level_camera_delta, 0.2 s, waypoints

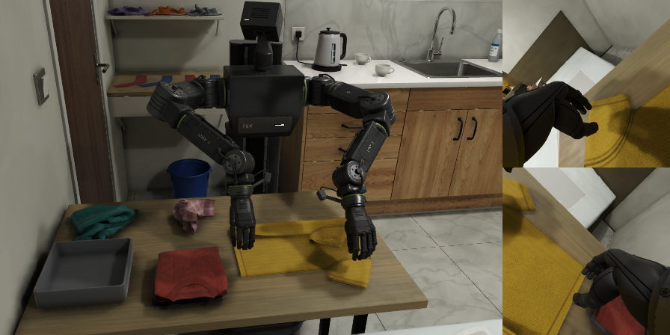R 4 660 979, -2 99 14, 17 15 -98, 35, tips 12 16 104, 17 64 105, 3 64 105, -10 64 102, -23 65 92. L 281 674 947, 2 99 -14, -16 14 98, 24, tips 13 -21 104, 18 -58 106, 3 -57 105, -10 -58 102, -23 -60 92. Base. Camera 1489, 1 42 91, 100 -2 0

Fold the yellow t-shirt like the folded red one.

R500499501500500500499t500500500i500498500m500498500r500498500l500499500 L500499501500500500501t500500500i500501500m500500500r500500500l500500500 B533499500
